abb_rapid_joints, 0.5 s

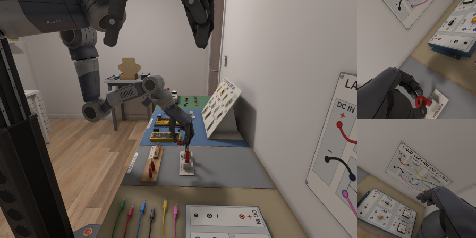R joints -39 102 59 101 -75 -101 -59, 488 -258 490, 0 0 -100, 100 0 0, 96, tips 15 -12 123, 21 106 124, 4 106 125, -13 107 122, -28 104 102. L joints -10 8 1 103 5 -74 -7, 483 115 136, 1 -1 -100, -96 28 -1, 20, tips 16 -26 125, 24 -61 125, 6 -62 126, -10 -41 60, -22 -40 55. Torso joints 697. Base. Camera 548 -510 482, -11 92 -38, 99 12 0
T_ROB_R: MoveAbsJ [-38.8,102.1,59.1,101.2,-74.6,-100.5,-58.9], vmax, fine, tool0;
T_ROB_R: g_MoveTo 96.0;
T_ROB_R: Set_thumb [15.0,-12.0,123.1];
T_ROB_R: Set_index [21.1,105.6,124.2];
T_ROB_R: Set_middle [4.0,106.3,125.3];
T_ROB_R: Set_ring [-12.5,106.7,121.6];
T_ROB_R: Set_little [-28.1,104.4,102.2];
T_ROB_L: MoveAbsJ [-10.0,8.4,0.7,102.7,4.5,-73.5,-7.0], vmax, fine, tool0;
T_ROB_L: g_MoveTo 20.1;
T_ROB_L: Set_thumb [16.2,-26.2,124.9];
T_ROB_L: Set_index [24.1,-60.7,125.3];
T_ROB_L: Set_middle [6.0,-61.9,125.9];
T_ROB_L: Set_ring [-9.9,-41.1,60.5];
T_ROB_L: Set_little [-21.7,-40.4,55.0];
Set_torso [696.9];
Set_base [0.0,0.0,0.0];

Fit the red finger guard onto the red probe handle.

T_ROB_R: MoveAbsJ [-38.8,102.1,59.0,101.3,-74.7,-100.6,-59.0], vmax, fine, tool0;
T_ROB_L: MoveAbsJ [-14.2,13.9,-0.3,98.8,-11.5,-76.6,17.8], vmax, fine, tool0;
T_ROB_L: g_MoveTo 5.1;
T_ROB_L: Set_thumb [16.5,-32.4,123.6];
T_ROB_L: Set_index [23.5,-58.1,125.1];
T_ROB_L: Set_middle [5.9,-57.9,124.5];
T_ROB_L: Set_little [-21.4,-40.4,55.1];
Set_base [0.2,0.0,0.0];
